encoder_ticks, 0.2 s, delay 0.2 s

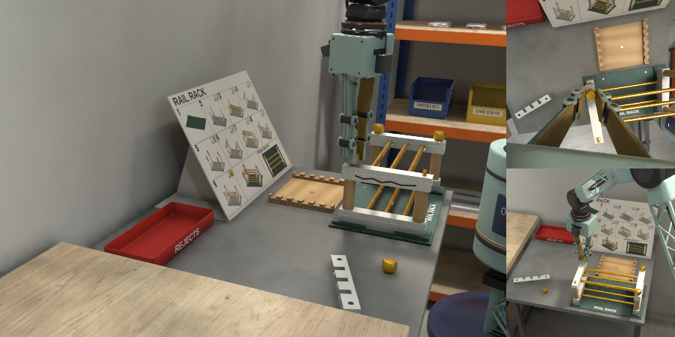R joints 14 27 106 0 47 -108, 719 -176 973, 0 0 -100, -100 -6 0, 26. Torso joints 14. Base. Camera 1700 452 1316, -69 -65 -32, -69 72 3
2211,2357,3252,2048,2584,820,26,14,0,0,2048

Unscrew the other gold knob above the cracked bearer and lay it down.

2210,2356,3251,2046,2586,396,14,14,0,0,2048
